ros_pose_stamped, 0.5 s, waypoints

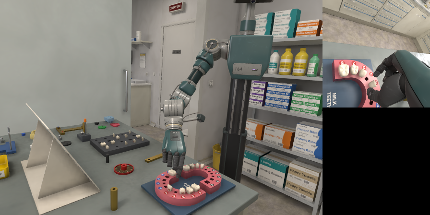R 635 -172 103, 2 0 -100, 92 39 1, 14, tips 15 26 124, 15 68 125, 7 43 71, -10 41 61, -22 40 55. Base. Camera 1257 -6 459, -92 -34 -21, -36 93 4
pose: {position: {x: 0.6352, y: -0.1719, z: 0.1030}, orientation: {x: 0.554, y: 0.833, z: 0.004, w: 0.007}}
gripper: {position: 0.0139}
thumb: {thumb_x: 0.0154, thumb_y: 0.0263, thumb_z: 0.1237}
index: {index_x: 0.0155, index_y: 0.0676, index_z: 0.1250}
middle: {middle_x: 0.0068, middle_y: 0.0429, middle_z: 0.0705}
ring: {ring_x: -0.0101, ring_y: 0.0406, ring_z: 0.0610}
little: {little_x: -0.0221, little_y: 0.0399, little_z: 0.0548}
base: {forward: 0.0000, left: 0.0000, turn_left: 0.000}

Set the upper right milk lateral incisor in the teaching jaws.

pose: {position: {x: 0.4971, y: -0.3290, z: 0.1139}, orientation: {x: 0.648, y: 0.762, z: 0.001, w: 0.007}}
gripper: {position: 0.0154}
thumb: {thumb_x: 0.0154, thumb_y: 0.0253, thumb_z: 0.1247}
index: {index_x: 0.0155, index_y: 0.0685, index_z: 0.1250}
middle: {middle_x: 0.0060, middle_y: 0.0432, middle_z: 0.0739}
ring: {ring_x: -0.0100, ring_y: 0.0407, ring_z: 0.0655}
little: {little_x: -0.0212, little_y: 0.0391, little_z: 0.0593}
